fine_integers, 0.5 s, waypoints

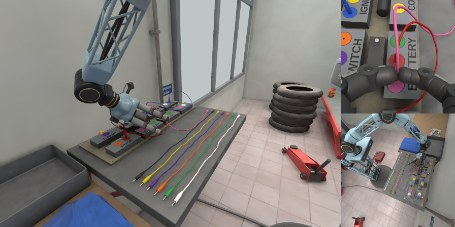R 802 -9 81, -14 -69 -71, -98 20 0, 0, tips 0 -13 158, 30 119 161, 0 9 160, -30 116 165. Base. Camera 416 526 378, 39 -84 -39, -91 -40 -5
80209,-904,8086,15513,-19028,6414,0,0,-1341,15786,3034,11906,16115,0,880,16029,-3034,11570,16461,0,0,0

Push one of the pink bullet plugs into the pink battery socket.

80472,-292,7464,15514,-19021,6410,0,0,-732,15482,3034,11606,16415,0,87,15616,-3034,11970,16161,8,0,3
